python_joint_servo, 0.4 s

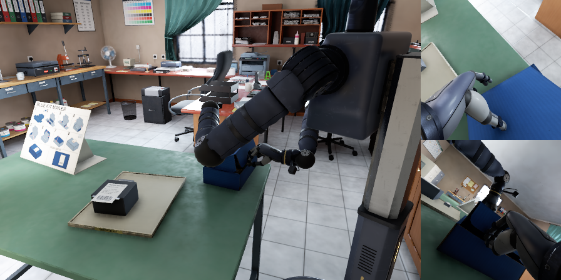R joints 45 19 -123 106 -56 -90 112, 379 41 912, 71 29 -64, 59 25 77, 0, tips 15 37 123, 22 44 123, 5 42 120, -10 41 60, -21 40 54. L joints 40 27 -52 93 44 -84 71, 518 84 922, -36 -38 -85, -85 -25 47, 96, tips 16 13 122, 24 -99 125, 6 -99 125, -10 -40 66, -22 -39 60. Torso joints 821. Base. Camera -257 871 1425, 67 -64 -37, -70 -72 -1
right.servo_j([0.792, 0.327, -2.155, 1.847, -0.982, -1.576, 1.952])
right.gripper.move(0.000)
right.move_thumb(0.015, 0.037, 0.123)
right.move_index(0.022, 0.044, 0.123)
right.move_middle(0.005, 0.042, 0.120)
right.move_ring(-0.010, 0.041, 0.060)
right.move_little(-0.021, 0.040, 0.054)
left.servo_j([0.700, 0.472, -0.905, 1.617, 0.764, -1.458, 1.248])
left.gripper.move(0.096)
left.move_thumb(0.016, 0.013, 0.122)
left.move_index(0.024, -0.099, 0.125)
left.move_middle(0.006, -0.099, 0.125)
left.move_ring(-0.010, -0.040, 0.066)
left.move_little(-0.022, -0.039, 0.060)
torso.move(0.821)
base.move(0.000, 0.000, 0.000)

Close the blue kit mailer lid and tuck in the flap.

right.servo_j([0.825, 0.352, -2.135, 1.903, -0.937, -1.544, 1.932])
right.move_thumb(0.015, 0.040, 0.122)
right.move_index(0.025, 0.053, 0.125)
right.move_middle(0.005, 0.051, 0.125)
left.servo_j([0.685, 0.460, -0.906, 1.588, 0.761, -1.458, 1.267])
left.gripper.move(0.079)
left.move_thumb(0.012, -0.020, 0.126)
left.move_index(0.024, -0.098, 0.126)
left.move_middle(0.006, -0.100, 0.125)
left.move_little(-0.021, -0.039, 0.060)
